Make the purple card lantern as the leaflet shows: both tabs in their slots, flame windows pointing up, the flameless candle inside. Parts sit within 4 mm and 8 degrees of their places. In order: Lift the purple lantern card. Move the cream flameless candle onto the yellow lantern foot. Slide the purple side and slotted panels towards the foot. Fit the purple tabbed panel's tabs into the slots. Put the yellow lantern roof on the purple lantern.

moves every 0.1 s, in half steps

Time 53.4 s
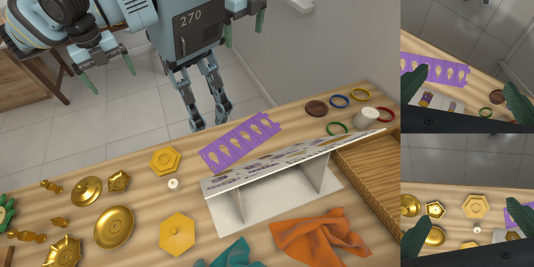C555 R422590362500600499583500555110e355564389 L520591402500600499583500556110e582538447

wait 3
R500502498
R498502496500502500500
R498502496502504498500
R498504496
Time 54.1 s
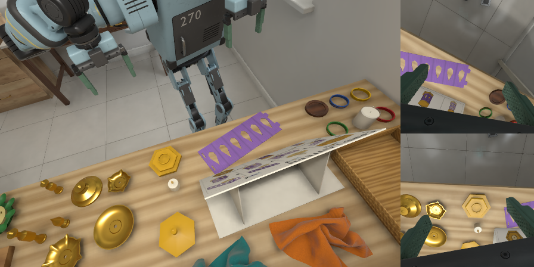C555 R422591361501600499584500554110e354564389 L520591402500600499583500556110e582538447

R498506494502504500500
R495506492502504498500
R495506492502504498500e496508502
R495508492502506498500e500512500 Le500504500
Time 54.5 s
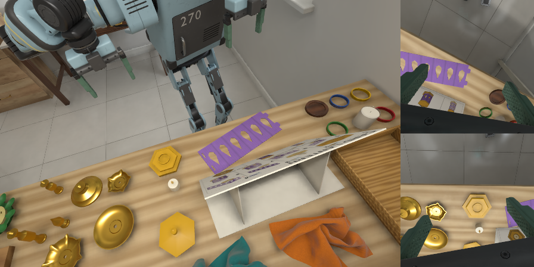C555 R421592360502600501586498552110e354565390 L520592402500600499583500556110e582538447

R497510490502506498500e500514500 Le500502502
R497508488502506496500e498508504
R495512488504506496500e498510504 Le500498502
R495514488504506498500
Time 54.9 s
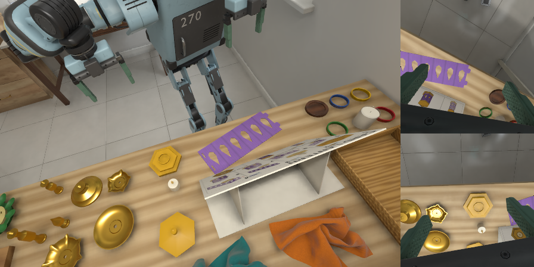C555 R420594358504600502588495548110e354567390 L520591402500600499583500556110e583538447

R497514488504506498500
R497516488504508496500
R497520488504508496500
R499520486504506496500
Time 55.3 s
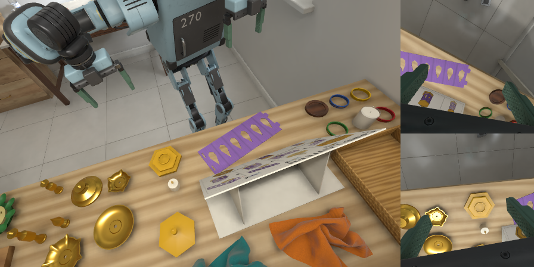C555 R419598355507600506590491543110e353569391 L520591402500600499583500556110e582538447

R501520486504506496500
R503522486506506496500
R503524486506506496500
R507524485506506496500
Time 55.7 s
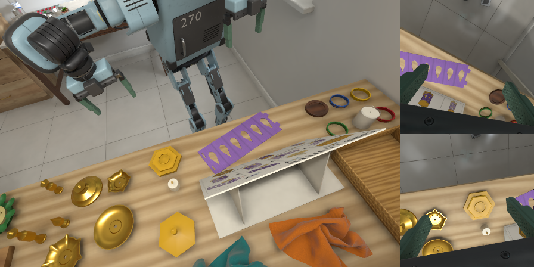C555 R420603352511599509591486538110e353569391 L520591402500600499583500556110e582538447

R509526485506506496500
R511526487504504496500
R513526485504502496500
R515528485506502498500e530596477 Le502500500
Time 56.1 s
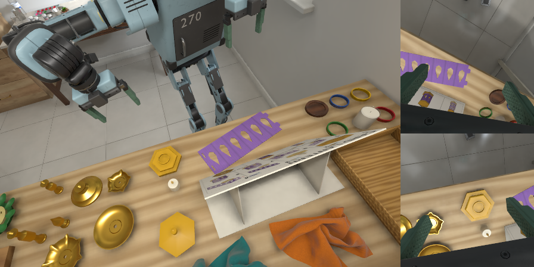C555 R422608349515598513592482535110e354568389 L520591402500600499583500556110e582538447

R515528487506502498500e534606475
R531544483508500497500e541610466
R548562480510496497500e554606451
R564560473510494497500e559590443
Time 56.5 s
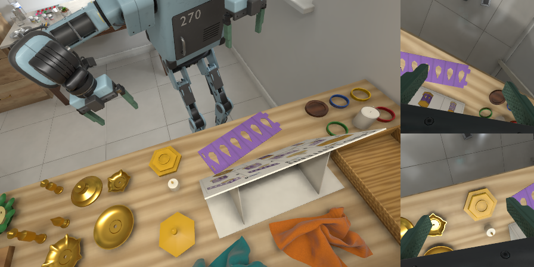C555 R419610347516598513593480530110e355576390 L520592402500600499583500556110e582538447

R572558472e565576438
R576550471508490499500e563556438
R572546470506490501500e561538441
R566542472504490504500e556526445
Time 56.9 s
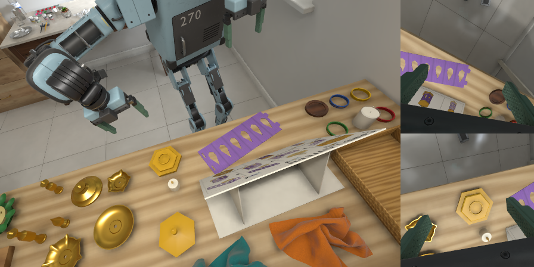C555 R427618344517597518593478530110e362584383 L520591402500600499583500556110e582538447

R554534475502492504500e546514454
R538526479500494504500e533502467
R525516484498496504500e522496478
R519514486498496504500e520494480
